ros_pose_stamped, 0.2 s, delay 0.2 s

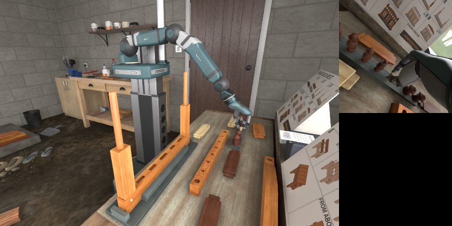R 69 712 838, 0 1 -100, 3 100 1, 2, tips 15 35 124, 16 60 125, 6 44 69. Base. Camera 904 786 1199, -81 -48 -34, -50 86 -2
pose: {position: {x: 0.0687, y: 0.7125, z: 0.8379}, orientation: {x: 0.015, y: 1.000, z: 0.003, w: 0.001}}
gripper: {position: 0.0017}
thumb: {thumb_x: 0.0151, thumb_y: 0.0350, thumb_z: 0.1239}
index: {index_x: 0.0160, index_y: 0.0597, index_z: 0.1251}
middle: {middle_x: 0.0062, middle_y: 0.0437, middle_z: 0.0692}
base: {forward: 0.0000, left: 0.0000, turn_left: 0.000}

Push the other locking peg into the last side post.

pose: {position: {x: 0.0697, y: 0.7065, z: 0.8645}, orientation: {x: 0.028, y: 1.000, z: 0.007, w: -0.008}}
gripper: {position: 0.0000}
thumb: {thumb_x: 0.0164, thumb_y: 0.0473, thumb_z: 0.1201}
index: {index_x: 0.0176, index_y: 0.0484, index_z: 0.1213}
middle: {middle_x: 0.0062, middle_y: 0.0438, middle_z: 0.0654}
